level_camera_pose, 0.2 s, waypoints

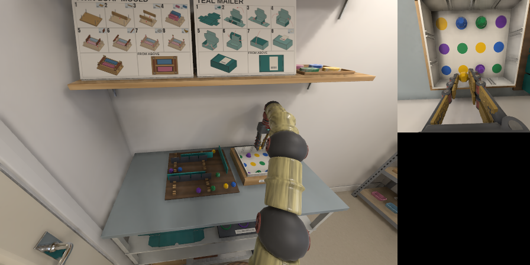R 412 599 719, -1 100 -1, -99 -1 -12, 26. Base. Camera 707, 0 56 83, 100 0 0
R603650430499600499401499488026 B500500500

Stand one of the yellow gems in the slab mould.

R604650430499600499401499489019 B501500500
